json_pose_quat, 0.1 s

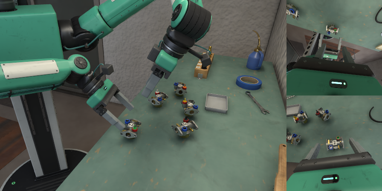R 428 300 83, 42 59 -69, 82 -57 0, 100. L 486 353 203, -26 -37 -89, 82 -57 0, 56. Camera 991 115 495, -79 35 -50, 40 92 1
{"right": {"position": [0.428, 0.300, 0.083], "rotation": [0.180, -0.816, -0.425, -0.349], "gripper": 0.100}, "left": {"position": [0.486, 0.353, 0.203], "rotation": [0.108, 0.862, 0.449, -0.209], "gripper": 0.056}}

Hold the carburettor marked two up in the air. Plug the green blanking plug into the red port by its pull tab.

{"right": {"position": [0.423, 0.293, 0.114], "rotation": [0.180, -0.816, -0.425, -0.348]}, "left": {"rotation": [0.109, 0.862, 0.449, -0.209]}}
